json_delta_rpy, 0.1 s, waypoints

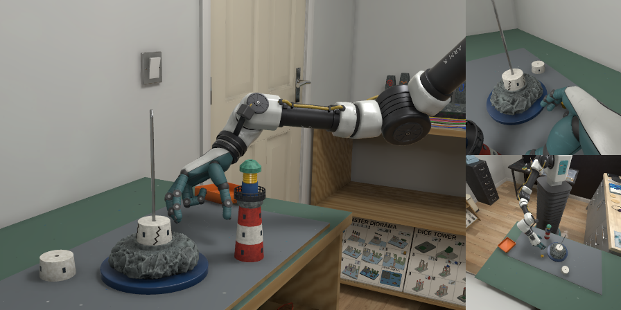R 519 -390 919, 8 60 -80, 99 -12 1, 76, tips 15 1 125, 24 92 126, 7 93 125, -10 40 66, -21 39 60. Base. Camera 764 618 1268, -28 -93 -22, -96 29 1

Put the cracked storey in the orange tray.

{"arm": {"position": {"x": 78.5, "y": 13.2, "z": 27.9}, "rotation": {"roll": -5.8, "pitch": 1.1, "yaw": 0.0}, "thumb": {"thumb_x": 0.1, "thumb_y": -0.9, "thumb_z": -0.5}, "index": {"index_x": -0.1, "index_y": 0.8, "index_z": 0.2}, "middle": {"middle_x": 0.0, "middle_y": 0.3, "middle_z": 0.3}, "ring": {"ring_x": 0.0, "ring_y": 0.3, "ring_z": 0.0}, "little": {"little_x": -0.2, "little_y": 0.9, "little_z": -1.4}}, "base": {"forward": -0.4, "left": -0.2, "turn_left": 0.1}}
